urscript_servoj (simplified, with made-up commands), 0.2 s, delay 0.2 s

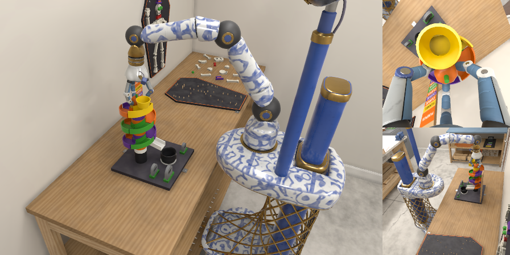R joints -11 28 9 73 1 78 1, 548 176 343, -1 10 -100, 95 31 2, 43, tips 0 -30 146, 25 14 146, -26 15 146. Torso joints 577. Base. Camera -28 1091 999, 28 -75 -59, -93 -38 5
servoj([-0.1925, 0.4836, 0.1648, 1.2825, 0.0184, 1.3539, 0.0196])
rq_move(177)
set_thumb([0.000, -0.030, 0.146])
set_index([0.025, 0.014, 0.146])
set_middle([-0.026, 0.015, 0.146])
set_torso([0.577])
set_base([0.000, 0.000, 0.0000])

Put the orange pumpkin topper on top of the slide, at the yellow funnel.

servoj([-0.1922, 0.4791, 0.1653, 1.2771, 0.0194, 1.3633, 0.0199])
rq_move(120)
set_thumb([0.000, -0.047, 0.146])
set_index([0.040, 0.023, 0.146])
set_middle([-0.041, 0.023, 0.146])
set_base([0.000, 0.000, 0.0001])
